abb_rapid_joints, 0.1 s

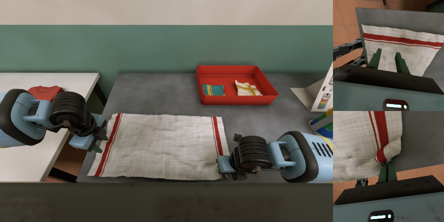R joints 77 60 -92 137 -124 81 80, 284 -231 14, 0 1 -100, 0 -100 -1, 2. L joints 96 60 -90 130 -104 86 -29, 362 245 101, 0 0 -100, 98 -18 0, 39. Torso joints 454. Base. Head 0 52. Camera 160 0 562, 62 0 -79, 0 -100 0
T_ROB_R: MoveAbsJ [76.7,60.1,-91.5,137.0,-124.4,81.4,79.5], vmax, fine, tool0;
T_ROB_R: g_MoveTo 2.2;
T_ROB_L: MoveAbsJ [95.9,59.7,-89.6,130.4,-104.0,85.7,-29.2], vmax, fine, tool0;
T_ROB_L: g_MoveTo 39.1;
Set_torso [453.6];
Set_base [0.0,0.0,0.0];
Set_head [0.0,51.9];

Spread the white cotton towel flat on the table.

T_ROB_R: MoveAbsJ [76.6,60.6,-91.7,137.1,-124.7,81.5,79.3], vmax, fine, tool0;
T_ROB_R: g_MoveTo 15.2;
T_ROB_L: MoveAbsJ [95.9,59.7,-89.6,130.4,-104.0,85.7,-29.1], vmax, fine, tool0;
